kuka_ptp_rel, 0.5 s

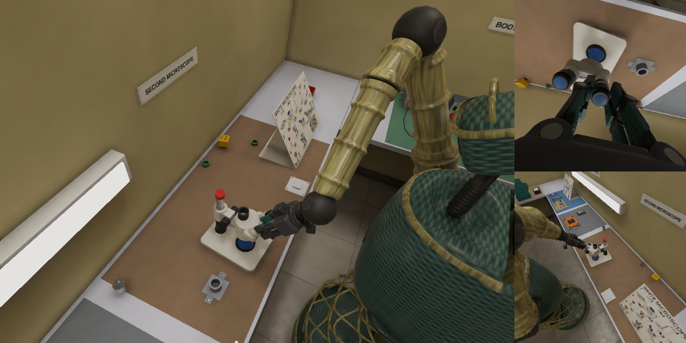R joints 153 -3 65 127 -80 -52 118, 472 202 230, 56 3 -83, -6 100 0, 28. Torso joints 545. Base. Camera 265 689 1020, 32 -61 -72, -84 -53 7

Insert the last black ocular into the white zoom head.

PTP_REL {A1 -1.17, A2 -0.68, A3 -1.12, A4 -0.25, A5 -1.88, A6 0.52, A7 1.02}
GRIP(14.7)
